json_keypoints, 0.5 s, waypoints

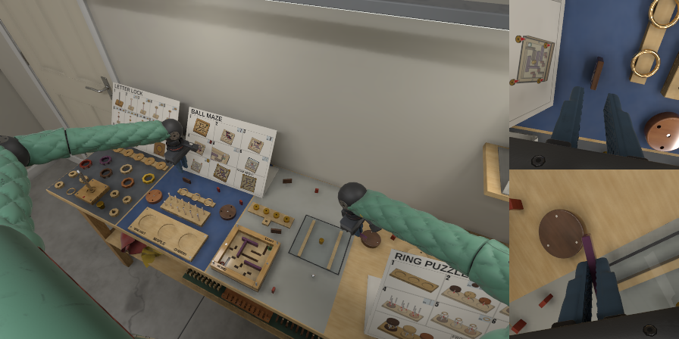R 774 -255 92, 13 -26 -96, -94 28 -20, 7. L 751 499 92, -1 -1 -100, -100 -1 1, 22. Base. Camera 148 -209 989, 59 34 -73, 47 -88 -4
{"right": {"points": [758.4, -224.1, 207.2, 786.2, -258.7, 94.9, 761.0, -251.2, 89.5]}, "left": {"points": [752.4, 500.3, 212.3, 730.6, 499.1, 92.5, 772.4, 499.5, 92.2]}, "base": [0.0, 0.0, 0.000]}

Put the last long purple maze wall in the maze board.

{"right": {"points": [651.5, -57.0, 213.3, 663.6, -85.1, 96.8, 643.8, -82.4, 95.8]}, "left": {"points": [753.2, 500.1, 209.1, 732.3, 499.6, 89.1, 774.0, 499.6, 89.1]}}
